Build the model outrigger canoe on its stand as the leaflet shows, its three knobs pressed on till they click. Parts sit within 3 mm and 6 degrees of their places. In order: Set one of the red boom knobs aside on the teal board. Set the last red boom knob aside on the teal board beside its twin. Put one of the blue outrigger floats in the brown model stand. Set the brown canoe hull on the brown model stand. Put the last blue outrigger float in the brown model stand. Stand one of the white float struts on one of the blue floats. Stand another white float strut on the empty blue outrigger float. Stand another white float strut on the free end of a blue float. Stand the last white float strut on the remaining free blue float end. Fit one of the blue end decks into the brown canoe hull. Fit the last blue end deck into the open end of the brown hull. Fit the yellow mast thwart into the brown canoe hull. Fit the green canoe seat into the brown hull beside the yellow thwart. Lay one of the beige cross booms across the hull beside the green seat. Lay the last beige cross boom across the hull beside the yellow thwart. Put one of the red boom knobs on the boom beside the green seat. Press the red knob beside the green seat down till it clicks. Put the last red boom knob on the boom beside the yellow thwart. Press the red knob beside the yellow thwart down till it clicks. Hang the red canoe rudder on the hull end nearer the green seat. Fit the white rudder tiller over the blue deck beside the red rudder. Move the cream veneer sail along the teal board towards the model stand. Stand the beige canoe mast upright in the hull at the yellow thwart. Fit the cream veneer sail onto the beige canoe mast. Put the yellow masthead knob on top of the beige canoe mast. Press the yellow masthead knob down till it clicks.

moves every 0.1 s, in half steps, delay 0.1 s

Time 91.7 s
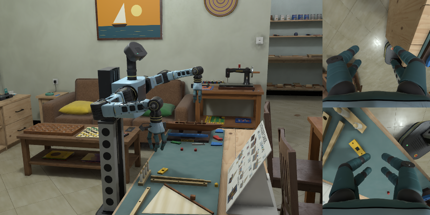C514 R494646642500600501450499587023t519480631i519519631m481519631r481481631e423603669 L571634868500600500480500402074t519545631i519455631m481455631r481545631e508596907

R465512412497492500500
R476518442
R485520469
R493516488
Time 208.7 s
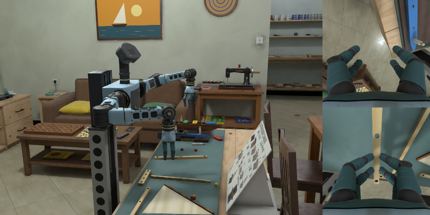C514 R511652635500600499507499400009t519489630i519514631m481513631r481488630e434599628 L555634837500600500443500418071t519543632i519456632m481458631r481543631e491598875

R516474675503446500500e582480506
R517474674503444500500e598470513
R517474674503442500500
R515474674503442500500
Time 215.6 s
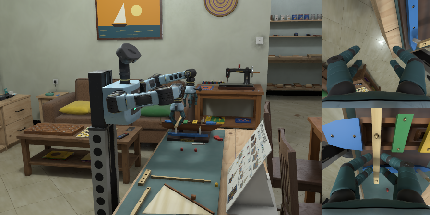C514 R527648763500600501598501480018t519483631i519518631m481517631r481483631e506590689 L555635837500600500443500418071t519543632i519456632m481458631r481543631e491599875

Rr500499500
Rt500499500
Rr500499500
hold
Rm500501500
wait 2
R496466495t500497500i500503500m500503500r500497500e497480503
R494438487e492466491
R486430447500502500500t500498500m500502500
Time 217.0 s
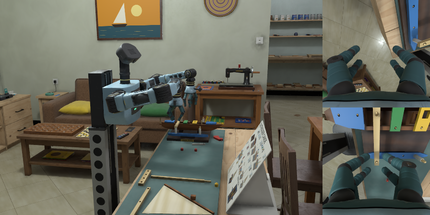C514 R524637751500600501598500479026t519479631i519521631m481521631r481479631e503585676 L555635838500600500443500418071t519543632i519456632m481458631r481543631e491599875

R460514329e414516356
R460516329497502503500e398516364
R460516329
R458516328
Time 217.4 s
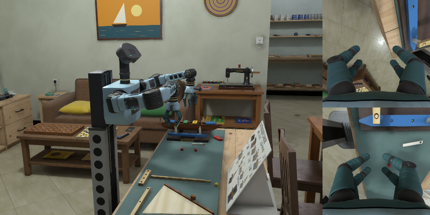C514 R518639723500600502598500479026t519479631i519521631m481521631r481479631e489587651 L555635837500600500443500418071t519543632i519456632m481458631r481543631e491599875

R460518327
R460518327
R461516328497502500500
R458516328
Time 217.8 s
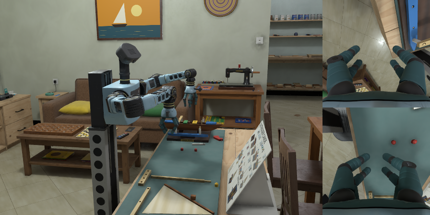C514 R512641695500600502598500478026t519479631i519521631m481521631r481479631e465592634 L555635837500600500443500418071t519543632i519456632m481458631r481543631e491599875

R458516328
R458516328496502501500
R460516327
R461516328
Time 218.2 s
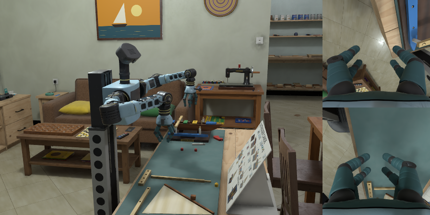C514 R505644668501600502597500477026t519479631i519521631m481521631r481479631e440598628 L555634837500600500443500418071t519543632i519456632m481458631r481543631e491599875

R460518327497502503500
R458516328e429512514
R458516328e446514513 Le502496499
R458516328497502500500
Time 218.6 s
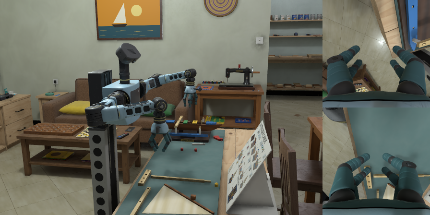C514 R499647640500600501597500476026t519479631i519521631m481521631r481479631e423600630 L555635837500600500443500418071t519543632i519456632m481458631r481543631e491599875

R458516328
R458518328
R461516328
R461516328496502501500
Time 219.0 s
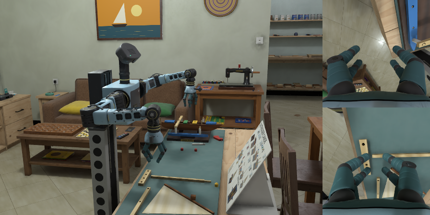C514 R492649612500600502597500475026t519479631i519521631m481521631r481479631e419601631 L555634837500600500443500418071t519543632i519456632m481458631r481543631e491598875

R461516331
R462516343
R465514358
R471514382
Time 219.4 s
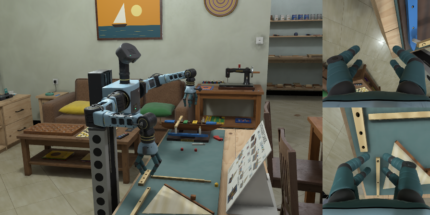C514 R486652585500600502597500475026t519479631i519521631m481521631r481479631e425600630 L555634837500600500443500418071t519543632i519456632m481458631r481543631e491598875

R477514408
R485518440
R489520468
R494516487
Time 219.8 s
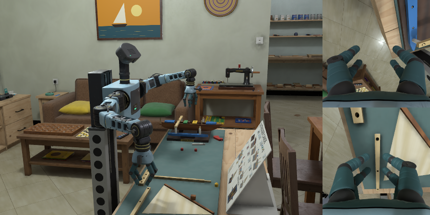C514 R482654568500600501597500475026t519479631i519521631m481521631r481479631e435600628 L555634837500600500443500418071t519543632i519456632m481458631r481543631e491598875

hold
R497502500
hold
hold
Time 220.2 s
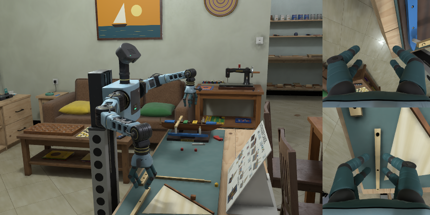C514 R482657566500600500597500475026t519479631i519521631m481521631r481479631e436600628 L555634837500600500443500418071t519543632i519456632m481458631r481543631e491598875

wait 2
R498498504
R499498506
hold
R500498503
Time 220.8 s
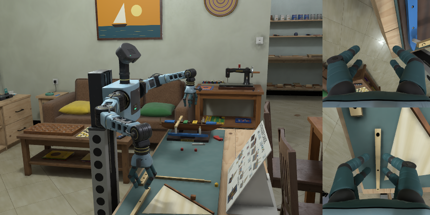C514 R482657567500600500597500475026t519479631i519521631m481521631r481479631e436600628 L555634837500600500443500418071t519543632i519456632m481458631r481543631e491598875

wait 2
R503520503
R507542502
R507556502
R504556502
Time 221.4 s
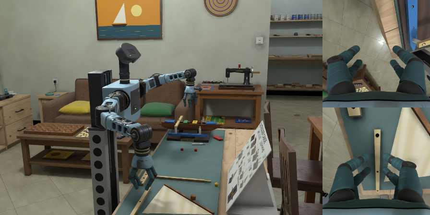C514 R482659567500600500597500475026t519479631i519521631m481521631r481479631e436600628 L555634837500600500443500418071t519543632i519456632m481458631r481543631e491598875

R500542503
R500528503
R500514503
R498506501
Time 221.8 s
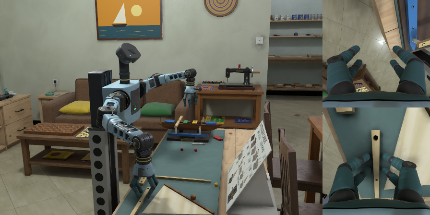C514 R483667567500600500597500474026t519479631i519521631m481521631r481479631e438602628 L555634837500600500443500418071t519543632i519456632m481458631r481543631e491598875

hold
hold
hold
Rt500505500i500495500m500495500r500505500
hold
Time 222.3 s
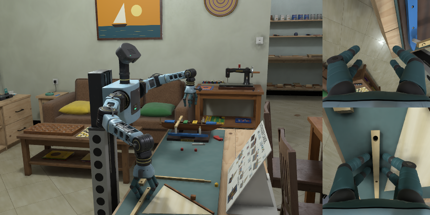C514 R483668567500600500597500475026t519479631i519521631m481521631r481479631e438602628 L555634837500600500443500418071t519543632i519456632m481458631r481543631e491598875

Rt500505500i500495500
Rt500505500i500495500m500495500r500505500
Rt500505500i500495500m500495500r500504500
Rt500505500i500495500m500495500r500504500
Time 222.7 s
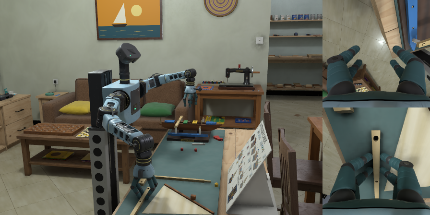C514 R483668567500600500597500475014t519485631i519515631m481515631r481485631e438602628 L555634837500600500443500418071t519543632i519456632m481458631r481543631e491598875

Rt500500499i500499500m500501500r500505500
Rt500504498i500494498m500494498r500505498
Rt500510495i500485493m500486493r500513494
Rt500515494i500477489m500477489r500520490
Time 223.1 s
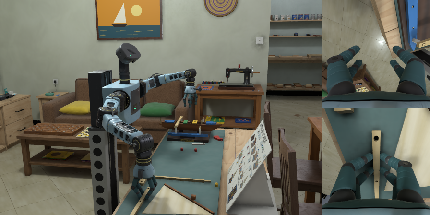C514 R483668567500600500597500475012t519487631i519514631m481515631r481487631e438602628 L555634837500600500443500418071t519543632i519456632m481458631r481543631e491598875

R498488501t500515494i500477489m500477489r500521490
R498468501
R502448512500496500500i500478489r500520490
R507434528500490500500
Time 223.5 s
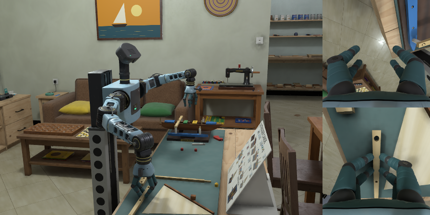C514 R483666567500600500597500475009t519488630i519513631m481513631r481488631e438602628 L555634837500600500443500418071t519543632i519456632m481458631r481543631e491598875

R524438561500480500500
R539450599502468499500
R551466633502454499500
R559472653500444500500
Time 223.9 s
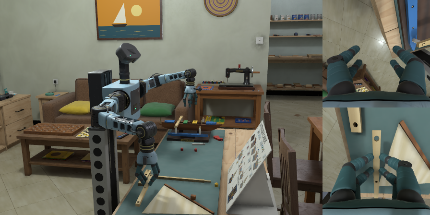C514 R488657577500600500599500487009t519488630i519513631m481513631r481488631e432600628 L555634837500600500443500418071t519543632i519456632m481458631r481543631e491598875

R561476661500436500500
R563476663503432500500
R563478663503426500500
R563478663503422500500
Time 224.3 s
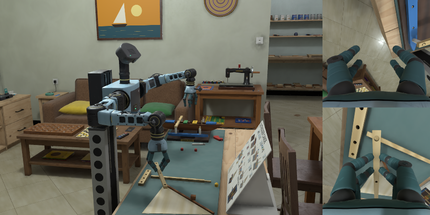C514 R499652603500600499598500522009t519488630i519513631m481513631r481488631e426600629 L555634837500600500443500418071t519543632i519456632m481458631r481543631e491598875

R563480663503416500500
R564478664503414500500
R563478663503410500500e572492496 Le500502500
R561478661503410500500e582486503
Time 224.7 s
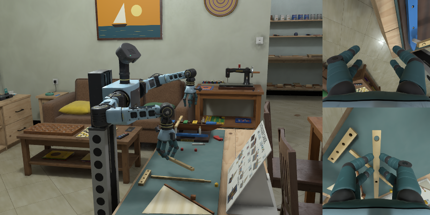C514 R510649629500600499577501564009t519488630i519513631m481513631r481488631e432599628 L555634837500600500443500418071t519543632i519456632m481458631r481543631e491598875

R560478657503410500500
R559480655503410500500
R558480654503408500500
R558480654502408499500e616478529
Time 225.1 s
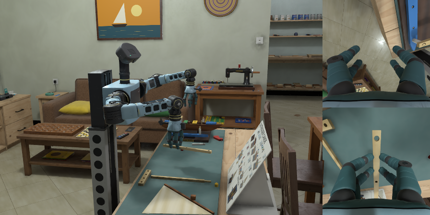C514 R520646654500600499537501593009t519488630i519513631m481513631r481488631e446597629 L555634837501600500443500418071t519543632i519456632m481458631r481543631e491599875

R559480655502408499500
R559478655502410499500
R560478657503410500500
R562478659503410500500e629482583
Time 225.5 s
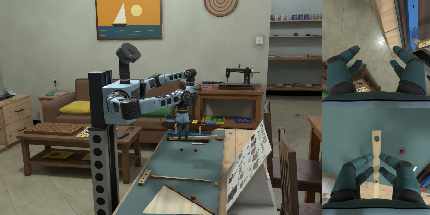C514 R531642678500600499486501599009t519488630i519513631m481513631r481488631e466594634 L555635837500600500443500418071t519543632i519456632m481458631r481543631e491599875

R561480661502410499500e625482597
R563478663502412499500e618482610
R561478664502416499500e607482622
R561478664502420499500e596486634
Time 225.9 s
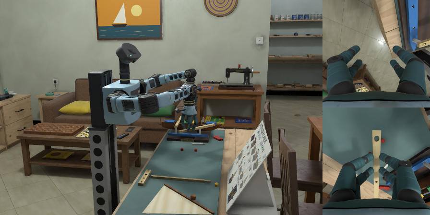C514 R542639704500600499440500580009t519488630i519513631m481513631r481488631e486591648 L555635837500600500443500418071t519543632i519456632m481458631r481543631e491599875

R563478663502424499500e583488647 Le503498497
R563478663502430499500e569492655
R560480660503436497500e555494664
R557480652503444497500e536494669
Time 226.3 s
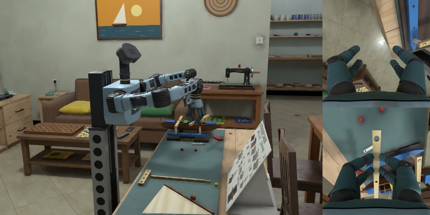C514 R553635730499600499413500549009t519488630i519513631m481513631r481488631e501588670 L555635837500600500443500418071t519543632i519456632m481458631r481543631e491599875

R549488633502454496500e520498659
R539500608502466496500e508502640
R525514575500476497500
R513522541
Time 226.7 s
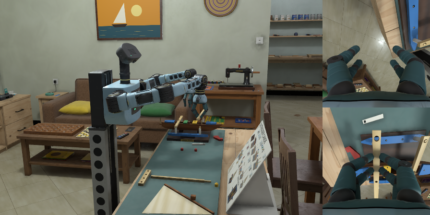C514 R562633751499600500403500526009t519488630i519513631m481513631r481488631e507588696 L555635838500600500443500418071t519543632i519456632m481458631r481543631e491598875

R504522517
hold
hold
R497502500502500499500
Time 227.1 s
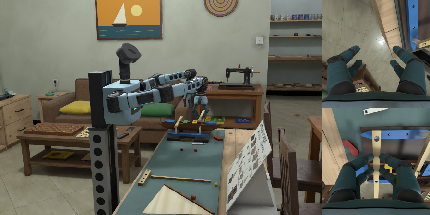C514 R563637755500600499402500522009t519488630i519513631m481513631r481488631e507589703 L555635837500600500443500418071t519543632i519456632m481458631r481543631e491599875

hold
hold
R499510498502498499500
R500520497
R499524496502498499500
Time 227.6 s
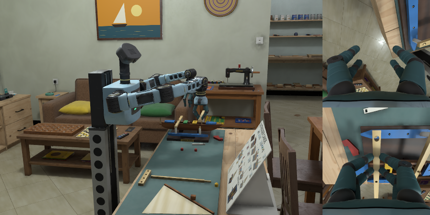C514 R563637755500600500402500521009t519488630i519513631m481513631r481488631e507590703 L555635837500600500443500418071t519543632i519456632m481458631r481543631e491599875

R499520496502498499500
hold
hold
Rt500513495i500477488m500479490r500521489
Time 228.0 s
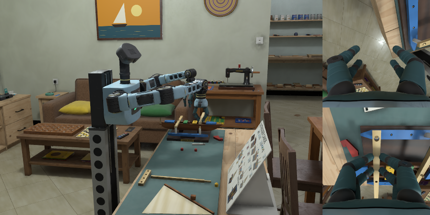C514 R564641755501600501402501520009t519488630i519513631m481513631r481488631e507592702 L555635837500600500443500418071t519543632i519456632m481458631r481543631e491599875

hold
hold
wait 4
R496498495
hold
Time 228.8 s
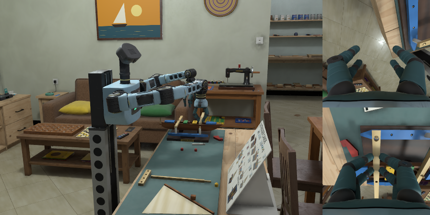C514 R564641755501600501402501520009t519488631i519513631m481513631r481488630e507592702 L555635837500600500443500418071t519543632i519456632m481458631r481543631e491599875

hold
hold
R496500498
hold
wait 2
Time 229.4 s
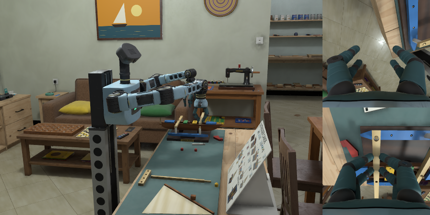C514 R564641754501600501402501520009t519488631i519513631m481513631r481488630e507592701 L555635837500600500443500418071t519543632i519456632m481458631r481543631e491599875

R496504498
R496508498500502500500
R496512498
R497512497
R497512497
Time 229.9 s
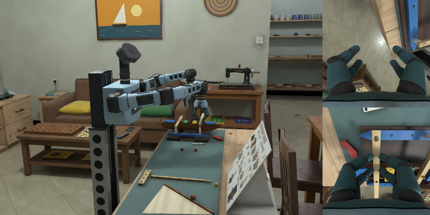C514 R564642754501600501402501521009t519488631i519513631m481513631r481488630e507592701 L555635837500600500443500418071t519543632i519456632m481458631r481543631e491599875

R497512497
R496514498
R496514498
R496514498
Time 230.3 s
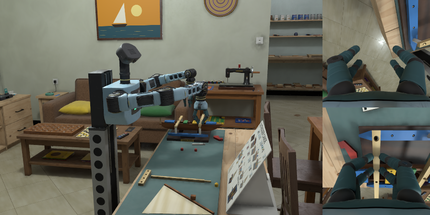C514 R564645754501600501402501521009t519488631i519513631m481513631r481488630e507593701 L555635838500600500443500418071t519543632i519456632m481458631r481543631e491599875

R496514498
R497514497
R497512497
hold
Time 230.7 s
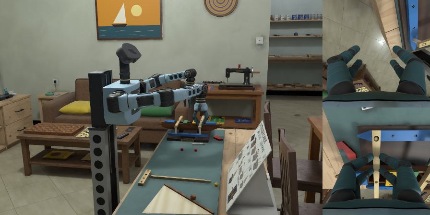C514 R563647754501600501402501521009t519488631i519513631m481513631r481488630e507595700 L555635837500600500443500418071t519543632i519456632m481458631r481543631e491599875

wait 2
Rt500510496i500483492m500484493r500516493
Rt500503499i500494498m500494498r500506498
Rt500499500i500501500m500501500r500499500
Rt500497500i500503500m500503500r500497500
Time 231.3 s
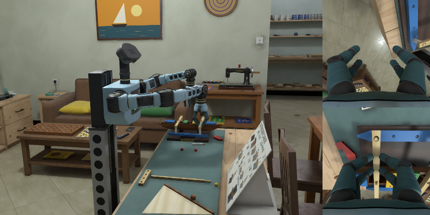C514 R564648754501600501402501521010t519487631i519514631m481514631r481487631e507595700 L555635837500600500443500418071t519543632i519456632m481458631r481543631e491599875

Rt500496500i500504500m500504500r500496500
hold
Rt500497500
R497498500
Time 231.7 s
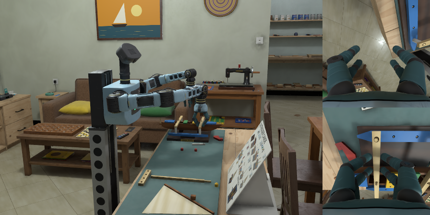C514 R564648754501600501402501521019t519483631i519518631m481518631r481483631e507595700 L555635837500600500443500418071t519543632i519456632m481458631r481543631e491599875

Rr500499500
Rr500499500
Rm500501500
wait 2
R496480498
R496462498
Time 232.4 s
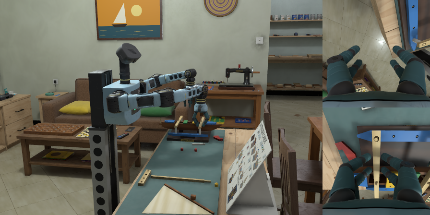C514 R564648754501600501402501521020t519482631i519518631m481519631r481482631e507595701 L555635837500600500443500418071t519543632i519456632m481458631r481543631e491599875

R496446498
R496444498
R497454500
R499466498
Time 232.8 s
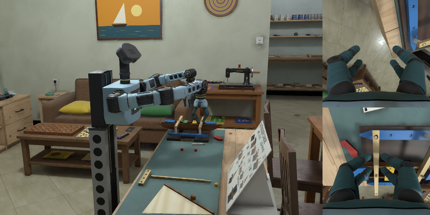C514 R563640754501600501402501521020t519482631i519518631m481519631r481482631e507592701 L555635837500600500443500418071t519543632i519456632m481458631r481543631e491599875

R497480497
hold
hold
hold
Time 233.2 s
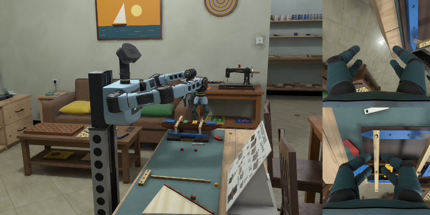C514 R563637754501600501402501521020t519482631i519518631m481519631r481482631e507590702 L555635837500600500443500418071t519543632i519456632m481458631r481543631e491599875

hold
B500496500
B501486500
B501472501
B501458501
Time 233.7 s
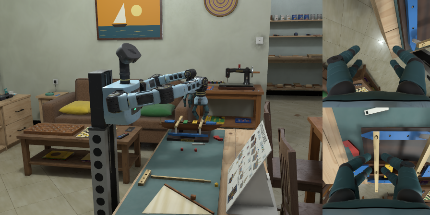C514 R563637753501600500402501521020t519482631i519518631m481519631r481482631e507590699 L555635836500600499443500418071t519543632i519456632m481458631r481543631e491599873

B502447501
R495498494 B502442501
B502442501
B502445501
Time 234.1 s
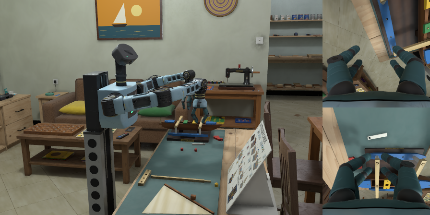C514 R559637731501600501402501521020t519482631i519518631m481519631r481482631e503590678 L551634814501600500444500417071t519543632i519456632m481458631r481543631e487598853

B502453501
B501465501
B501480501
hold
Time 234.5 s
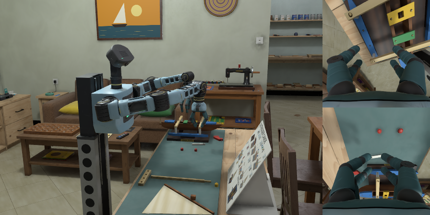C514 R556637711501600501402501520020t519482631i519518631m481519631r481482631e499590660 L547634794500600500444500417071t519543632i519456632m481458631r481543631e482599833

hold
hold
hold
hold
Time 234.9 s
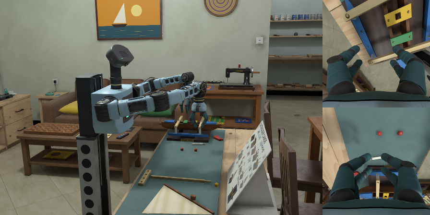C514 R556637711501600500402501520020t519482631i519518631m481519631r481482631e499590658 L547635795500600499444500417071t519543632i519456632m481458631r481543631e482599831

R490486478500512500500t500499500i500502500m500501500r500499500 Lt500498499i500502499m500504500r500496500
R484476464500526500500 Lt500489499i500511499m500513500r500488500
R476476442500548500500t500499500i500501500 L498500501t500489500i500511500r500488500
R470486424501568502500r500499500 Lt500488500i500512500m500512500r500488500
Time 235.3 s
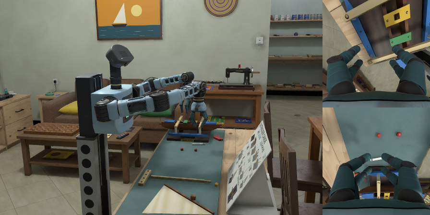C514 R555635709501600500403501526022t519481631i519519631m481519631r481481631e499590655 L547635794500600500444500417065t519540631i519459631m481461631r481539631e482599831

R466496414501580502500 Lt500488500i500512500m500512500r500488500
R465500415501586502500e487498408 Lt500489500i500512500m500510500r500489500
R467500421501588502500e484498417 Lt500495500i500505500m500505500r500495500
R469500427501590502500e482494427 L496498495t500496500i500505500m500504500r500496500
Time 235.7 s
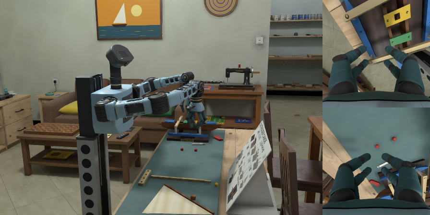C514 R550634696502600501421501562023t519481631i519519631m481520631r481481631e498589639 L547635794500600500444500417036t519525631i519473631m481475631r481525631e482599831

R472500430500590503500 L490500472500496500500i500504499m500503499r500496499
R473500432500590503500 L484504439500492500500t500496499i500505499m500505499r500494499
R476500435500588503500 L478508397500484500500t500499500i500502500m500502500r500497500
R475500438501588502500 L473510368500478500500m500499500r500501500
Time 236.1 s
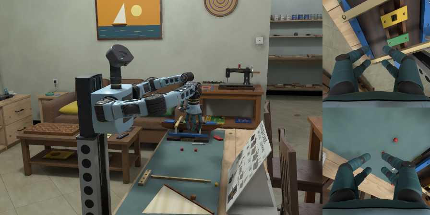C514 R545634685501600500462500592023t519481631i519519631m481520631r481481631e494589627 L546635790500600500445500416026t519521631i519478631m481480630r481520631e483598831

R476500439501588502500e474496449 L467512349500470500500m500498501
R475500441501588502500 L464512341500466500500t500501500
R476500442501588502500 L463512340500462500500
R476498445501588502500 L463512337500460500500e598502423
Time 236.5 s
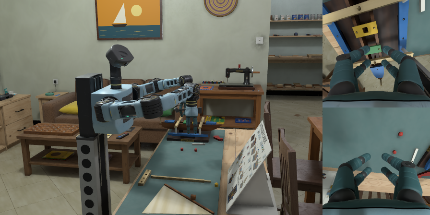C514 R542634675501600501511499599023t519481631i519519631m481520631r481480631e490588618 L541637768501600501458501409026t519521631i519479631m481479631r481521631e494600825

R477498444501590502500 L463512337497458500500e597502411
R477498444501590502500 L463512337497456500500e595500395
R477500444501590502500 L463512337497456500500e588500383
R477500446498588501500 L464512338500458500500
